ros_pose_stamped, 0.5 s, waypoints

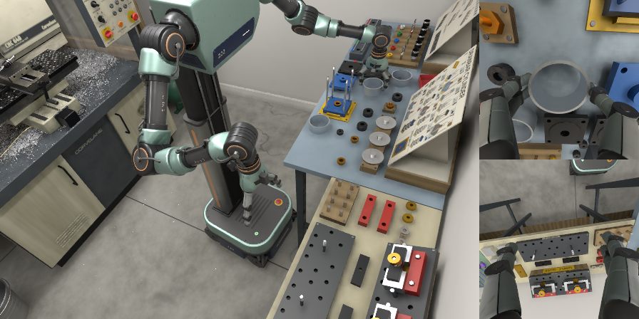R 438 -361 1097, 12 2 -99, 0 100 2, 126, tips 0 -75 146, 12 74 147, -12 74 147. L 446 531 896, 0 0 -100, -100 -10 0, 81, tips 0 50 146, 12 -47 146, -12 -48 147. Base. Camera 784 -760 1866, -47 48 -74, 81 57 -15
right_pose: {position: {x: 0.4378, y: -0.3611, z: 1.0974}, orientation: {x: -0.001, y: 0.998, z: 0.011, w: 0.058}}
right_gripper: {position: 0.1261}
right_thumb: {thumb_x: 0.0000, thumb_y: -0.0749, thumb_z: 0.1456}
right_index: {index_x: 0.0115, index_y: 0.0736, index_z: 0.1467}
right_middle: {middle_x: -0.0115, middle_y: 0.0736, middle_z: 0.1467}
left_pose: {position: {x: 0.4463, y: 0.5315, z: 0.8959}, orientation: {x: 0.740, y: -0.673, z: 0.000, w: 0.002}}
left_gripper: {position: 0.0806}
left_thumb: {thumb_x: 0.0000, thumb_y: 0.0501, thumb_z: 0.1458}
left_index: {index_x: 0.0115, index_y: -0.0473, index_z: 0.1464}
left_middle: {middle_x: -0.0115, middle_y: -0.0480, middle_z: 0.1466}
base: {forward: 0.0000, left: 0.0000, turn_left: 0.000}

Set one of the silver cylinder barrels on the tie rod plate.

right_pose: {position: {x: 0.4372, y: -0.3611, z: 1.0976}, orientation: {x: -0.001, y: 0.998, z: 0.011, w: 0.058}}
left_pose: {position: {x: 0.4290, y: 0.5012, z: 1.0103}, orientation: {x: 0.743, y: -0.670, z: 0.000, w: 0.002}}
left_gripper: {position: 0.0657}
left_thumb: {thumb_x: 0.0000, thumb_y: 0.0328, thumb_z: 0.1447}
left_index: {index_x: 0.0115, index_y: -0.0337, index_z: 0.1455}
left_middle: {middle_x: -0.0115, middle_y: -0.0355, middle_z: 0.1458}
base: {forward: -0.0002, left: 0.0002, turn_left: 0.000}
